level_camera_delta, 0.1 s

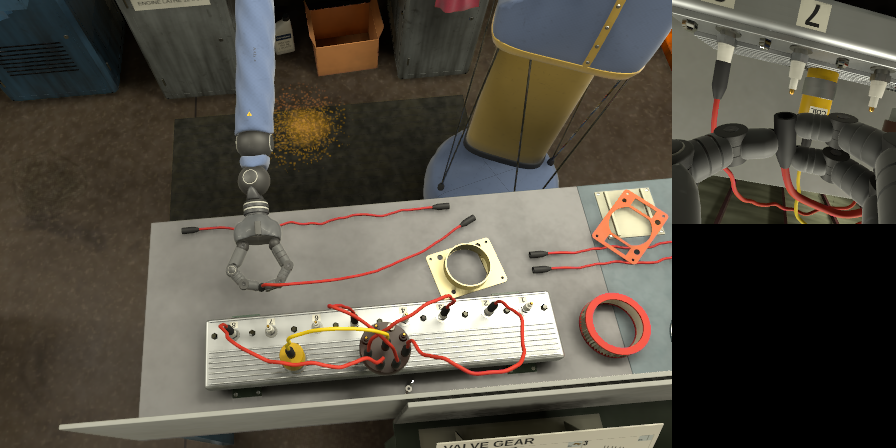R -206 1194 373, 9 21 -97, 98 15 13, 9, tips 0 -15 156, 15 16 159, -15 16 159. Base. Camera 1350, -3 91 41, 100 3 0

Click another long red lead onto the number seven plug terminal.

R509500469490502489491t500519488i500481489m500481489 B500500500
